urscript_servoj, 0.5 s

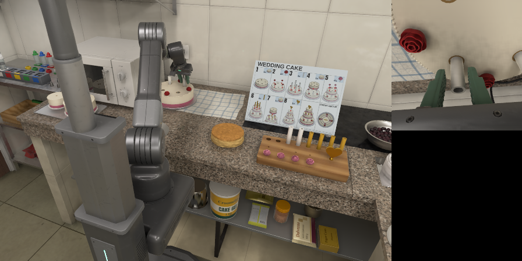R joints -21 60 49 -11 48 26, 811 180 104, 42 0 -91, 0 100 0, 30. Torso joints 484. Base. Camera -577 -417 743, 78 30 -54, 35 -94 -1
servoj([-0.3598, 1.0506, 0.8560, -0.1981, 0.8345, 0.4590])
rq_move(186)
set_torso([0.484])
set_base([0.000, 0.000, 0.0000])

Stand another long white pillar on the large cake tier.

servoj([-0.3597, 1.0344, 0.8456, -0.1938, 0.8611, 0.4519])
set_base([0.000, 0.000, 0.0001])
